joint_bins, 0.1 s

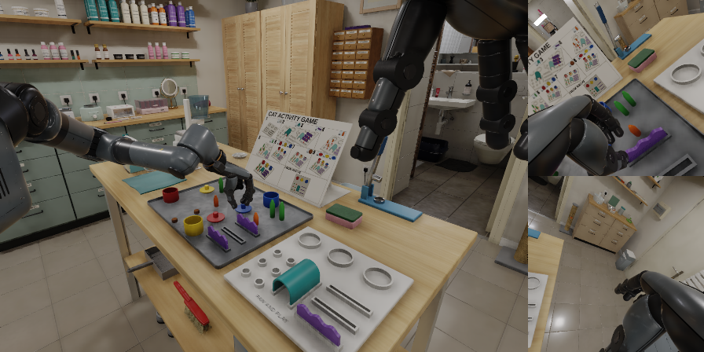R joints 89 67 -54 84 -103 85 -144, 649 -168 1264, 0 -1 -100, 100 0 0, 96, tips 17 -13 122, 29 106 123, 6 107 125, -18 107 121. L joints -5 64 -14 129 23 -81 74, 508 370 947, 0 0 -100, -84 -55 0, 20, tips 17 -29 123, 25 -66 125, 6 -65 124, -13 -40 67. Torso joints 700. Camera 493 -353 1319, 11 92 -38, 99 -12 -1

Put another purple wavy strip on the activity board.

128 128 128 128 128 128 128 255 128 128 128 128 128 128 128 128 128 128 128 128 127 127 127 126 126 130 128 54 128 128 128 128 128 128 128 128 128 128 128 128 128
